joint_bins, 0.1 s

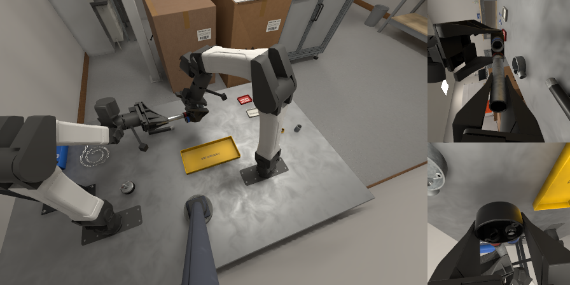R joints 26 15 94 63 60 -73, 364 -100 96, -10 50 -86, -98 -18 1, 64. L joints 19 11 137 -38 31 58, 352 28 117, 19 -96 -19, 19 22 -96, 19. Camera -96 -22 630, 48 -17 -86, -33 -94 0

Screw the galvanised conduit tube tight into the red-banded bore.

128 128 128 128 128 128 185 130 121 128 133 130 84 31
